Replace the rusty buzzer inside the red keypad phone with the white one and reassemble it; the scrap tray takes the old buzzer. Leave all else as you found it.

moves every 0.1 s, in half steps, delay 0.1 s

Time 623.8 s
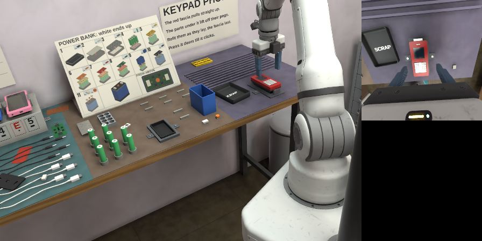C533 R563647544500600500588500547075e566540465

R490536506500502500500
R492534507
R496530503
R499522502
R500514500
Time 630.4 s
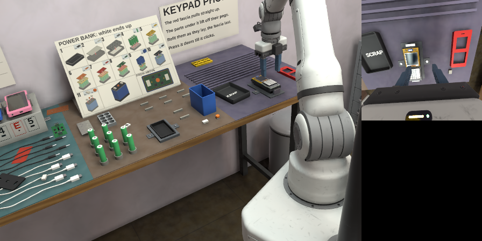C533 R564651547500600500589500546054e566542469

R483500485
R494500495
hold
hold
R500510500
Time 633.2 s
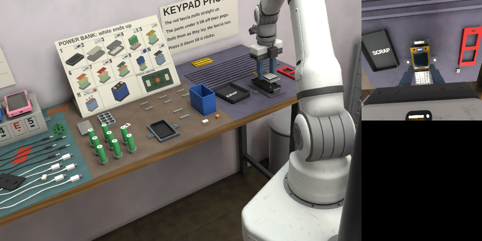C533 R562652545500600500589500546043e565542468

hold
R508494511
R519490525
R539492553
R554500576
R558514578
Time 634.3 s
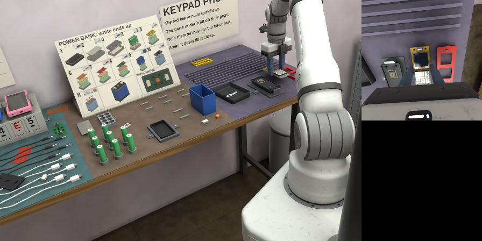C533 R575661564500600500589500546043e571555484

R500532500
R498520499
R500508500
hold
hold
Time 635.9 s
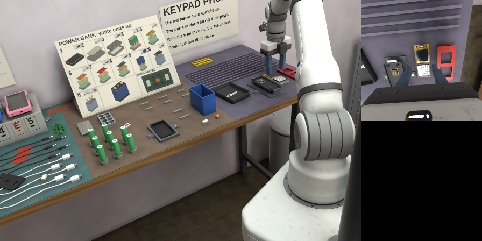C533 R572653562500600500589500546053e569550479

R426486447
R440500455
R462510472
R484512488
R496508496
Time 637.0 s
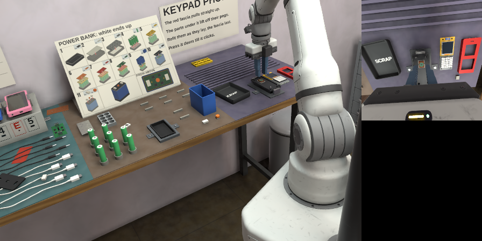C533 R558652551500600500589500546020e564545473

R500524500
R500528500
R500522500
R500514500
hold
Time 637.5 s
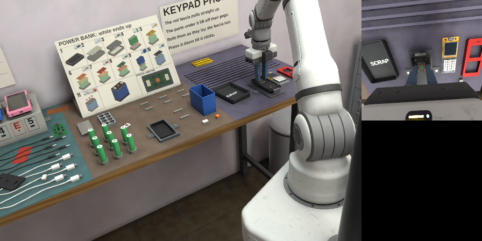C533 R558658551500600500589500546020e564547475

hold
hold
R500500500500500500492
hold
hold
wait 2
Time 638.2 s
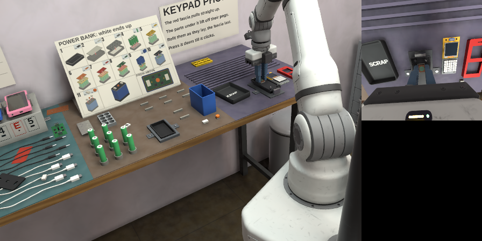C533 R558659552500600500589500546015e564547475

hold
R500500500500500500496
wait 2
R500486500
R500474500
R500466500
R500468500
R500480500
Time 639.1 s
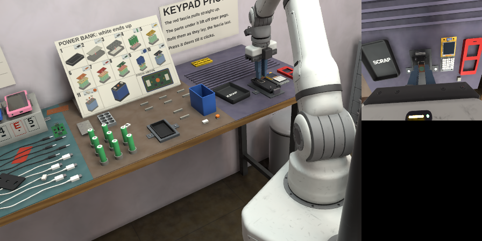C533 R558653552500600500589500546015e564545473

hold
hold
hold
R488492496500510500500
R475488492500520500500
R454488484500528500500
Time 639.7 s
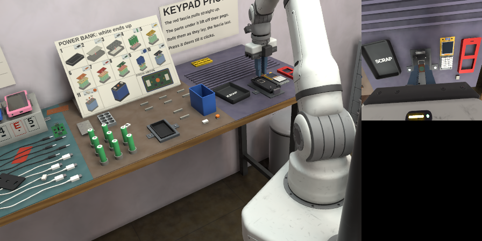C533 R558652551500600500590500544015e564545472

R441496480500534500500
R431500477500538500500
R429500476500540500500
R431500477499538502500
R433502478499538502500
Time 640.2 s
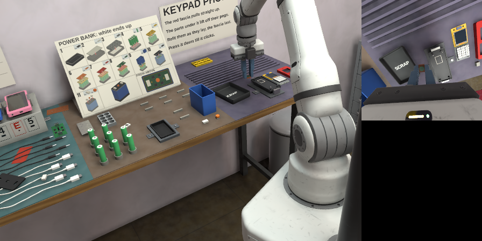C533 R543651546501600500599499516015e557543469

R439510479499538502500
R449520481500534500500
R464534487500520500500
R479544494502508501500
R488548496
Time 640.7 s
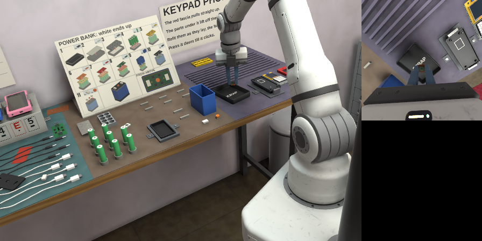C533 R530654541501600500599499488015e551543468

R496542498
R500530500
R502518501
hold
hold
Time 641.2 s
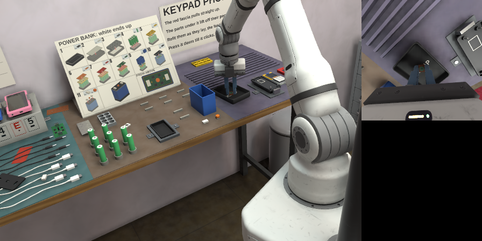C533 R528663541500600500599500487015e550546472

R500502500500500500511
hold
hold
hold
R501496498
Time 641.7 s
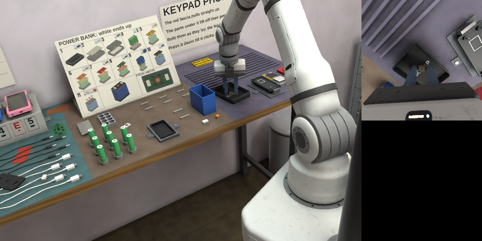C533 R528664541500600500599500487026e550547472

R501482498
R500462500
R499430502
R494408499
R466408488500506500500
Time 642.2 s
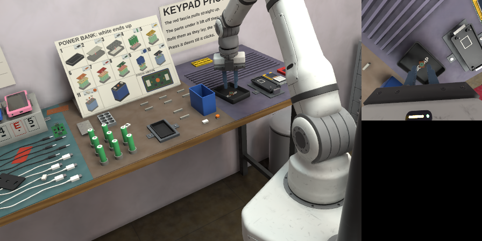C533 R528652541500600500599500487026e551542466

R434428476498510499500
R406462469498514499500
R393486465500514500500
R388500460500516500500
R386502459499516502500
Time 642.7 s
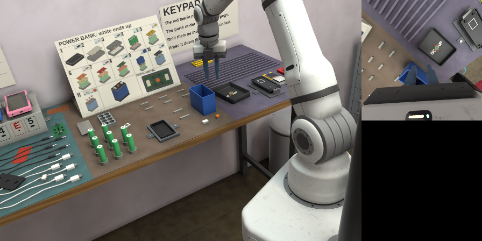C533 R509642534500600500597500477026e546540460

R388500460499516502500
R387498462501516503500
R385500461500516500500
R385502461500516500500
R387500462499516502500
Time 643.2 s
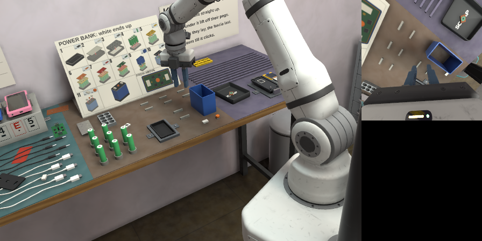C533 R477642523501600500593499463026e530544458

R388500460501516503500
R388500460501516503500
R385500461499516502500
R387500462499516502500
R390502461500516500500
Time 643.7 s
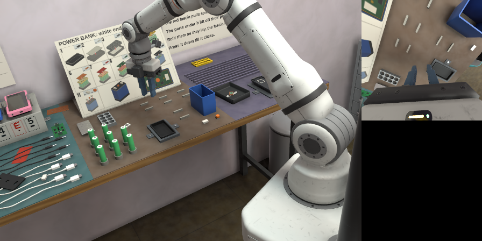C533 R452642514500600500587500451026e519549457

R401510465502516501500
R420520472501514503500
R448534483499508502500
R471544490
R488552496
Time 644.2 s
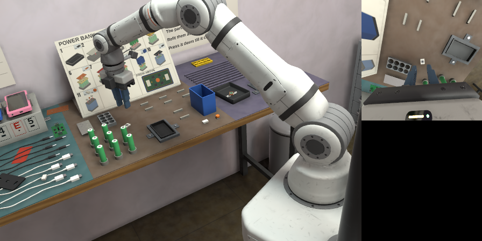C533 R432648506500600500581499442026e504561456

R498552499
R500546500
R500538500
R500522500
hold
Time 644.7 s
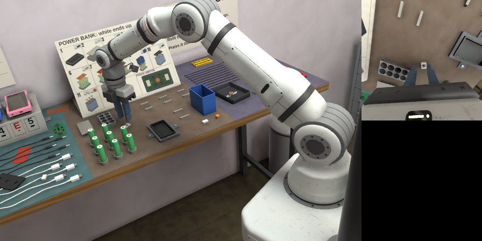C533 R431658506500600500581499442026e502564458

hold
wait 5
R503510495
R505520489500502500500
R504526488
R502526492
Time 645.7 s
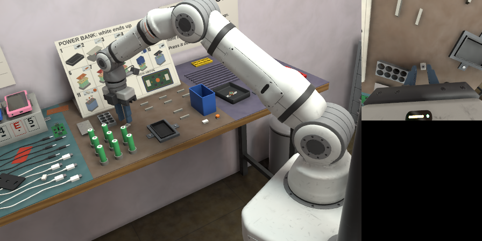C533 R432661505500600500581500442026e502564458

R502522496
R501516498
hold
hold
R500500500
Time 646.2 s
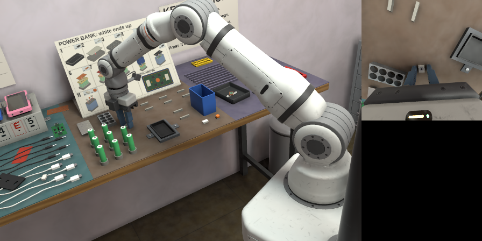C533 R432665504500600500581500441026e501565458

R500496500500502500486
hold
hold
hold
hold
hold
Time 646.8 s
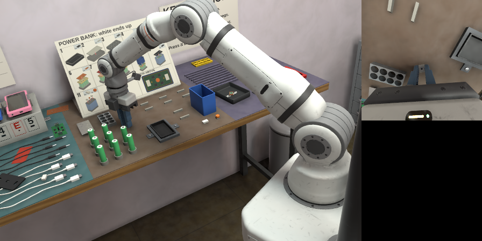C533 R432664504500600500580500441015e501565458

hold
R500500500500498500496
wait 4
R500488500
R500478500
R500470500
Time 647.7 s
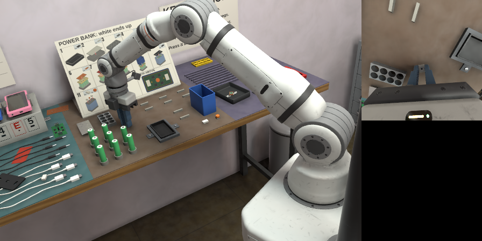C533 R432663505500600500581500441015e501565458

R501474498
R500482500
R500492500
hold
hold
R500482500
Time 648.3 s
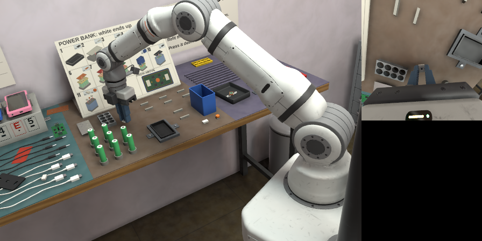C533 R432659504500600500581500441015e503563457

R502462501
R510428503
R525412508500498500500
R559426520500488500500
R591462532500476500500
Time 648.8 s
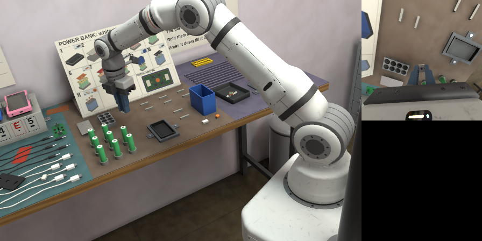C533 R434647505500600500581500442015e507558455

R609488541500470500500
R614496541501470498500
R614498541499472497500
R614498541499472497500
R616498542501472498500
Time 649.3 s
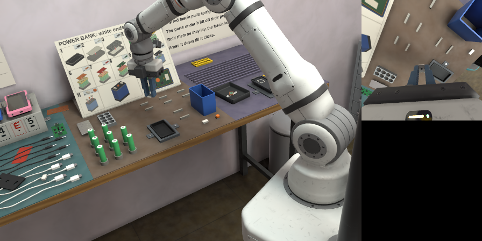C533 R459642515500600500592500462015e522547456

R615500539501472498500
R615500539500472500500
R614500541498470499500
R616498542501470498500
R614498541501472498500
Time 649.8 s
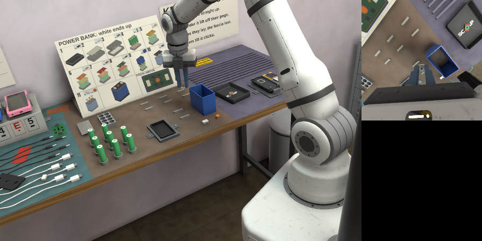C533 R488642525499600500599501486015e536541458

R614500541501472498500
R614500541499472497500
R614500541499472497500
R614498541500472500500
R614500541500472500500
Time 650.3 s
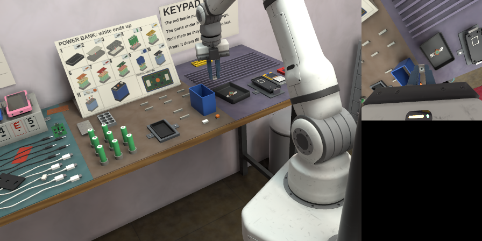C533 R519642537500600500599500513015e550539461

R614500541501472498500
R614500541501470498500
R612500540501470498500
R603508535499472497500
R587516532499476497500
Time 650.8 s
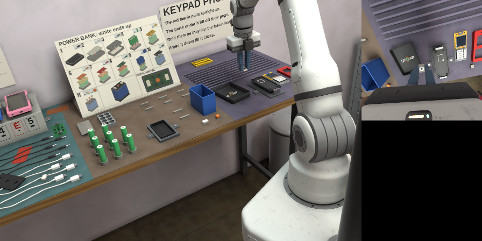C533 R544642546499600500594501535015e559540465

R558526522500484500500
R534534512
R515540505
R506542501501500498500
R502544501
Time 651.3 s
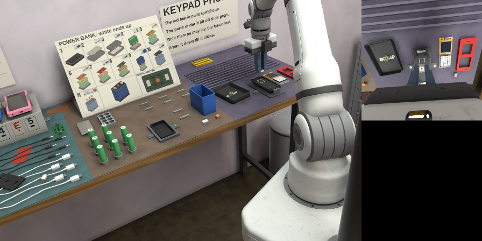C533 R558649551500600500589501546015e564544471

R498540499
R498530499
R500518500
R501508498
R500508500
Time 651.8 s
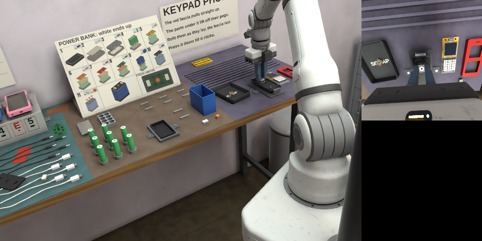C533 R558657552500600500589500546015e563547475

R500506500
R500506500
hold
hold
R500502500500500500510
R500502500500500500506
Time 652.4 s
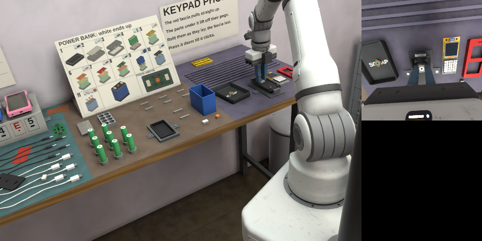C533 R558659552500600500589500546015e564547475

hold
hold
R500492500
R500478500
R513464509
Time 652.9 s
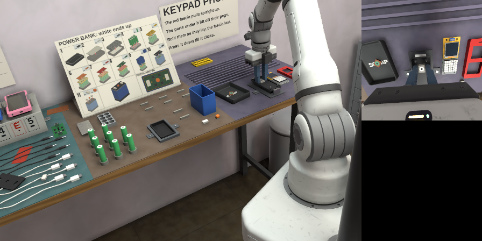C533 R558658552500600500589500546021e564547475

R535456524
R557462542500500500533
R574482553
R569506550
R553526537
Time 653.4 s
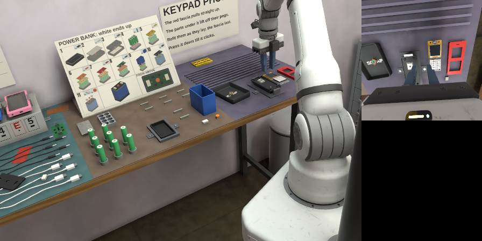C533 R570651560500600500589500546035e570550479

R530534521
R513536509
R504526504
R500514500
R500502500500500500500
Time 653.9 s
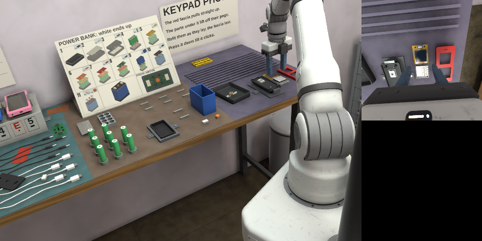C533 R575658564500600500589500546054e571554483

hold
hold
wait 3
R500510500
R500520500
R500530500
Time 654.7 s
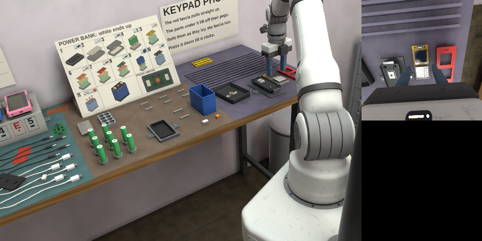C533 R575659564500600500589500546054e571554483

R498528499
R498524499
R500516500
hold
hold
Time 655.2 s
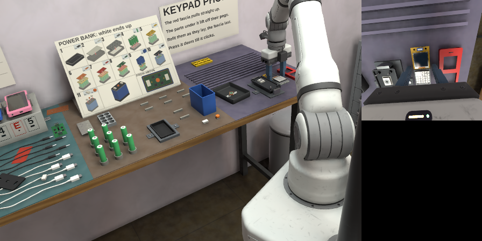C533 R575665564500600500589500546054e572557486

hold
R500500500500500500486
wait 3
R501500498500500500494
hold
hold
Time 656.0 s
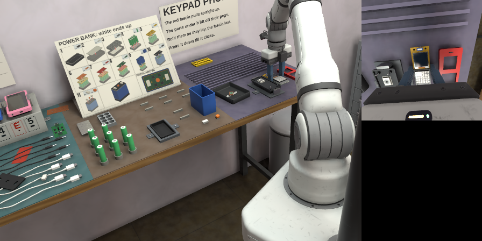C533 R575665564500600500589500546044e572557486

R500500500
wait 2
R500490500
R500480500
R500472500
R500474500
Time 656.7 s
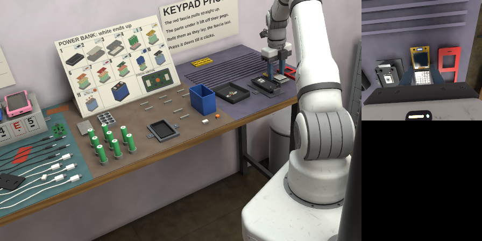C533 R575662564500600500589500546043e572556485

R500482500
hold
hold
hold
R500482500
R496464496
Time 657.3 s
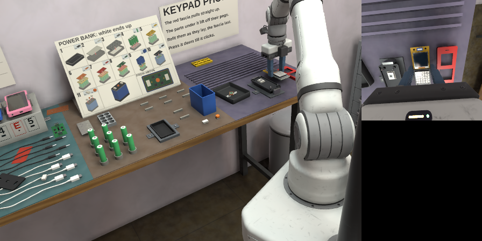C533 R575660564500600500589500546043e571555484

R477452471
R457456443
R441470421
R440490419
R453512437
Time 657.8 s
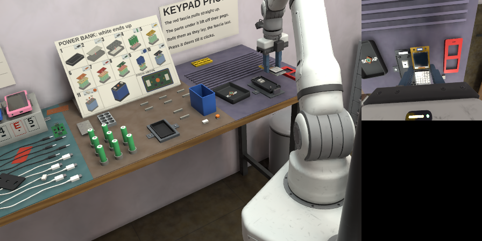C533 R568650555500600501589500546043e568546474

R472522462
R488524483
R496518494
R500512500
R500508500
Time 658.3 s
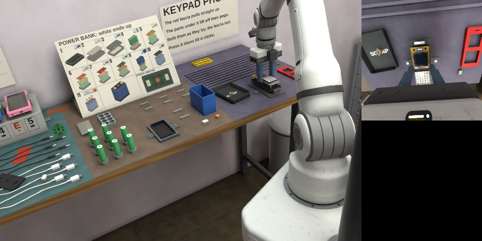C533 R561655545500600500589500546043e565543469

R500508500
R500506500
hold
hold
hold
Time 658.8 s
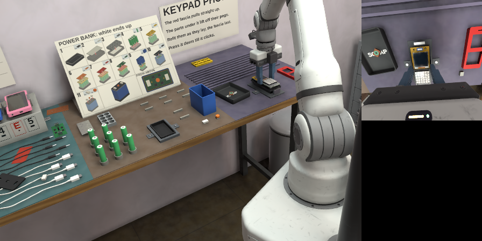C533 R561657545500600500589500546043e565543470

R500502500
R500504500
R500506500
R500506500500500500510
hold
hold
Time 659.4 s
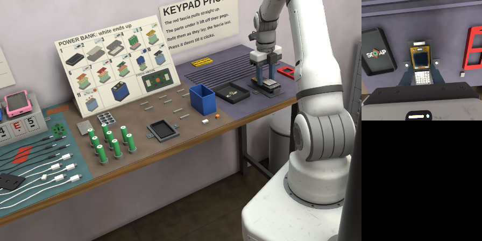C533 R561658545500600500589500546043e565544471

hold
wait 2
R500484500
R505468503
R529460523
R558466545500500500510
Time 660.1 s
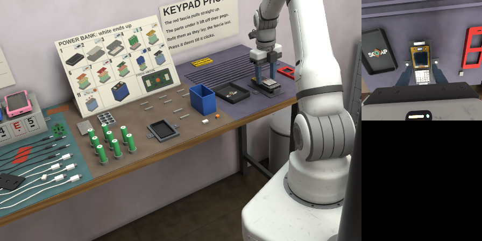C533 R562654546500600500589500546053e566543470

R582482565
R590494571
R593500573
R590502571
R574512559501500498500
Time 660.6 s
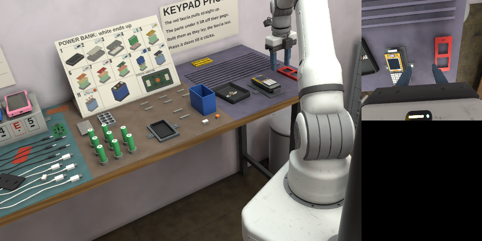C533 R582650562499600500589501546053e576552481

R555524543
R529532523
R513532511
R501522503
R500510500
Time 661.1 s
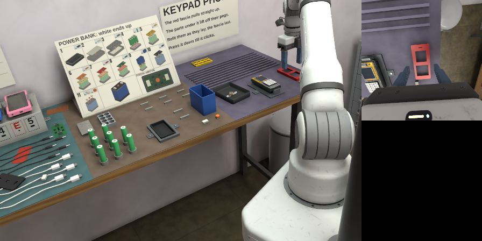C533 R592656570500600500589500546063e579559487

hold
hold
hold
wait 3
R500510500
R500520500
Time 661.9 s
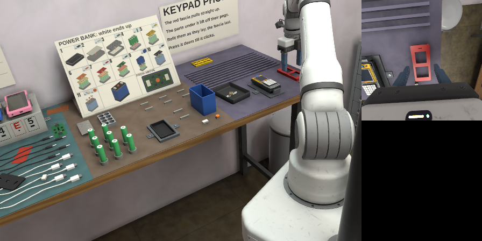C533 R592657570500600500589500546063e579559487

R500530500
R500530500
R498524499
R500516500
hold
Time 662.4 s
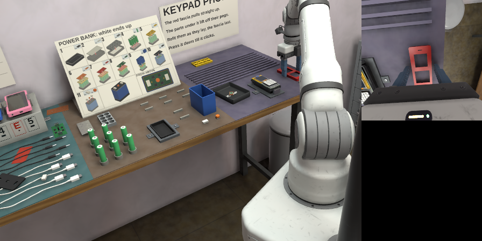C533 R592664570500600500589500546063e580562489

hold
R500500500
R500500500500500500480
hold
hold
hold
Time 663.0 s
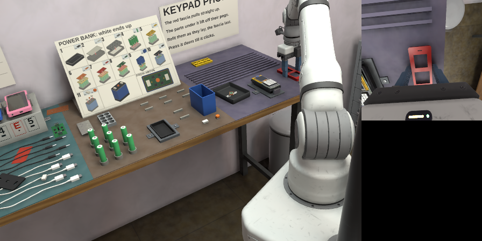C533 R592664570500600500589500546052e580562489

hold
hold
hold
R500500500500500500490
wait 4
R500488500
R500478500
R500470500
R500474500
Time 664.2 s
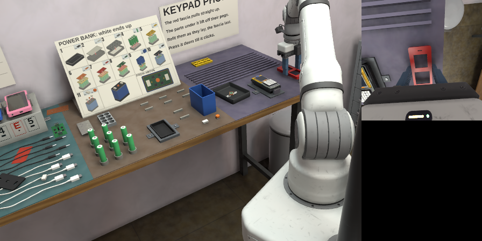C533 R592662570500600500589500546051e580561489

R500484500
hold
hold
R500484500
R496470496
R476456481
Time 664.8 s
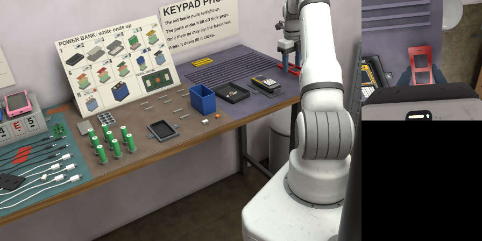C533 R592657570500600500589500546051e579559487

R450458462
R429470445
R418488435
R413498432
R413500432
